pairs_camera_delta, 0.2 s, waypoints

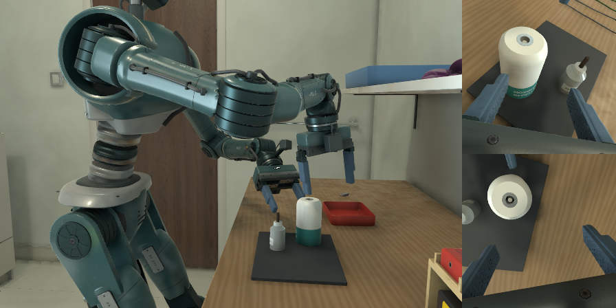R 217 65 872, 15 98 16, 93 -19 31, 100. L 142 125 960, 25 66 -71, -95 4 -30, 70. Base. Camera 1129, 0 -99 -14

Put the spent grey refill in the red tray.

R: position x=+29 y=+0 z=-34 rotation rx=+0.5 ry=+1.1 rz=-7.9 | L: position x=-34 y=-10 z=-20 rotation rx=+11.0 ry=-8.6 rz=+3.3 | base forward=+0 left=+0 turn_left=+0.0
